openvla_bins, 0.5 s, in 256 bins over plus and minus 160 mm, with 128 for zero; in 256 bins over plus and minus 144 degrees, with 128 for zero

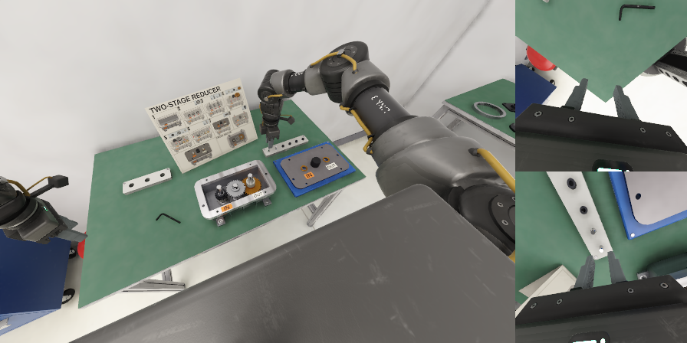R 55 -135 815, 0 57 82, 25 80 -55, 25. L -497 161 467, 1 57 82, 81 48 -33, 48. Base. Camera 668, 0 -57 -82

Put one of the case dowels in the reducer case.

129 145 153 128 128 128 57 128 128 128 128 128 128 110 128 128 128
